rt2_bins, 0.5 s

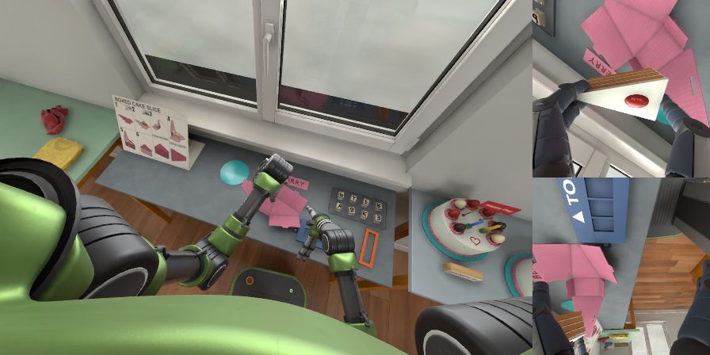R 344 -85 126, 0 34 -94, -100 0 0, 126, tips 0 -102 127, 12 102 129, -12 102 129. L 502 75 182, 40 -17 -90, -36 87 -33, 95, tips 0 60 146, 12 -52 147, -12 -51 147. Base. Camera 97 14 960, 48 10 -87, 21 -98 0

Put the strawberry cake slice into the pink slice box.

0 128 128 128 128 128 128 0 128 128 128 128 128 128 128 128 128 121 113 110 147 151 93 94 128 128 128 128 128 128 128 128 128 128 128 128
